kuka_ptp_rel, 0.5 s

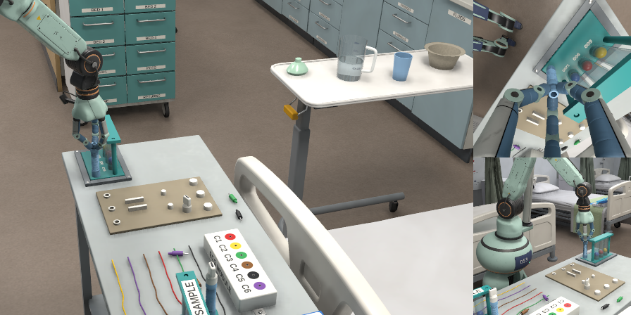R joints -13 11 118 -3 40 16, 397 96 117, 5 1 -100, 100 -1 5, 11, tips 0 -12 146, 13 8 147, -11 7 147. Torso joints 270. Base. Camera -128 -1489 1018, 46 74 -49, 86 -51 5

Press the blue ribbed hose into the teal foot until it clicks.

GRIP(32.5)
SET_thumb({thumb_x 0.0, thumb_y -14.8, thumb_z 1.5})
SET_index({index_x 9.6, index_y 5.1, index_z 1.6})
SET_middle({middle_x -11.7, middle_y 6.2, middle_z 1.7})
